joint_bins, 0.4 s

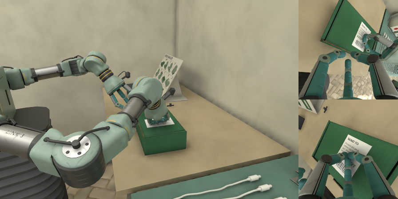R joints 75 47 -61 89 -117 78 -54, 646 -208 95, 46 49 -74, -19 -76 -62, 0, tips 0 -9 145, 6 4 147, -7 3 145. L joints 93 12 -79 99 -138 88 19, 559 -102 137, 46 -41 -79, 57 -55 61, 16, tips 0 16 147, 14 -8 147, -14 -8 146. Torso joints 223. Base. Camera 295 -828 441, 41 84 -34, 89 -45 -3

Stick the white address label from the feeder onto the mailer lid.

133 134 122 152 119 143 150 1 128 128 128 128 128 128 128 128 128 130 132 128 127 133 129 123 29 128 128 128 128 128 128 128 128 128 128 128 128 128
